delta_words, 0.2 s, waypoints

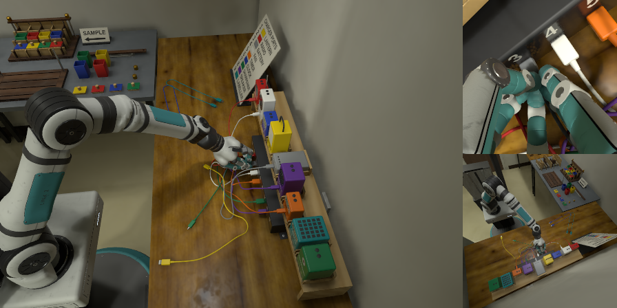R 62 878 661, 66 75 5, -75 66 -8, 0, tips 0 -11 142, 12 -4 152, 5 2 147, -6 2 147, -14 -5 149. Base. Camera 906, 1 78 63, 100 -1 0

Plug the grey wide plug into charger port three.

R right 2 away 1 tipright 1 open 9t500491504i503500495m504510498r497510498l499500495 B500500500
